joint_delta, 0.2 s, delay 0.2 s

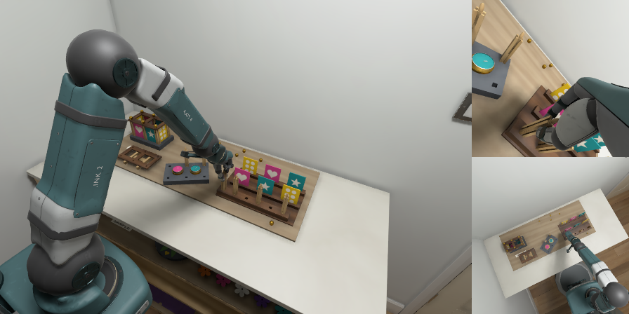R joints 1 23 123 -3 -10, 567 -1 103, 1 -10 -99, 99 11 -1, 2, tips 15 34 124, 16 58 125, 7 44 71. Torso joints 604. Base. Camera -7 -368 724, 69 39 -62, 52 -85 4

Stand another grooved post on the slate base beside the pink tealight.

R500497500503500499t501511496i502490496m500500494 B500500500
